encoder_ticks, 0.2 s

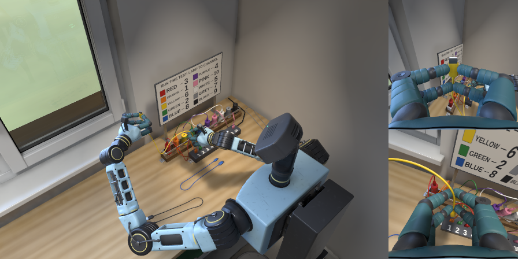R joints 30 18 -42 116 -6 -76 116, 582 -66 189, 89 10 -45, 23 -94 24, 0, tips 19 -4 131, 19 6 131, -19 9 131, -19 -8 131. L joints 53 42 -18 90 114 -58 48, 598 168 439, 45 -89 0, -89 -45 0, 10, tips 19 13 109, 19 -13 108, -19 -6 110, -19 6 110. Torso joints 677. Base. Camera -262 612 1294, 55 -45 -70, -64 -76 -2
2390,2256,1573,3370,1985,1183,3372,0,19,-4,131,19,6,131,-19,9,131,-19,-8,131,2655,2528,1840,3067,3340,1391,2599,10,19,13,109,19,-13,108,-19,-6,110,-19,6,110,677,0,0,2048

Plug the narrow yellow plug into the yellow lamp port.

2358,2208,1603,3271,1772,1336,3589,0,19,6,126,19,-11,123,-19,-7,123,-19,8,123,2660,2535,1822,3050,3277,1458,2626,0,19,11,108,19,-10,107,-19,-1,106,-19,2,106,677,0,0,2048
